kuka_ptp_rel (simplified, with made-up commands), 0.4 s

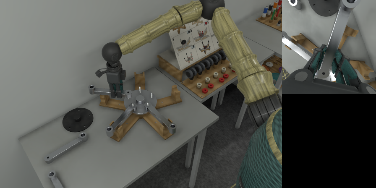R joints 148 62 27 106 -69 -76 36, 670 -487 141, 1 1 -100, -14 -99 -1, 29. Torso joints 532. Camera 502 416 1033, 4 -70 -71, -100 -1 -4

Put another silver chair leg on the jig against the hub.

PTP_REL {A1 1.58, A2 1.59, A3 -2.20, A4 0.54, A5 -1.21, A6 0.30, A7 5.27}
GRIP(19.5)
